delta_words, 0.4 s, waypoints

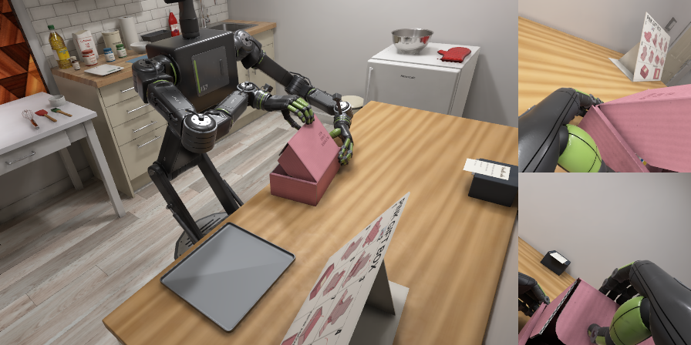R 113 492 1027, 57 75 -33, 65 -66 -36, 40, tips 15 20 124, 22 75 125, 4 75 126, -12 76 122, -27 78 109. L 200 617 1043, -75 38 -55, -59 0 81, 96, tips 15 12 123, 21 -106 124, 4 -106 126, -13 -107 122, -28 -104 102. Base. Camera 1519, -4 55 83, 100 7 0

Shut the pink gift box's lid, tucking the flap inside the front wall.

R left 10 down 34 away 7 tipnear 2 tipright 5 close 2t501500500i499499500m500498499r500500500l500500500 L right 0 tipaway 0t500500500i500501500m500500500r500500500l500501500 B500500500
